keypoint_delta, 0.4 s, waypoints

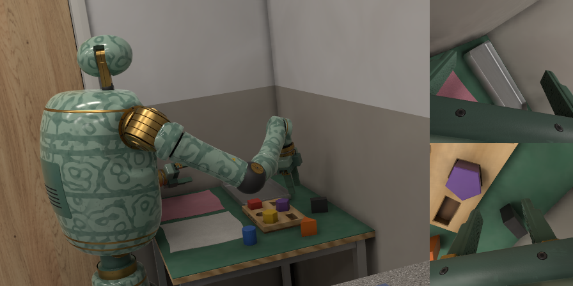R 198 561 1675, 16 99 7, 44 -13 89, 52. L -159 551 1980, 89 5 44, 34 -71 -61, 110. Base. Camera 656, -3 22 97, 99 12 0

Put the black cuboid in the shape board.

R550509495548486472499503487 L500500500500500500500500500
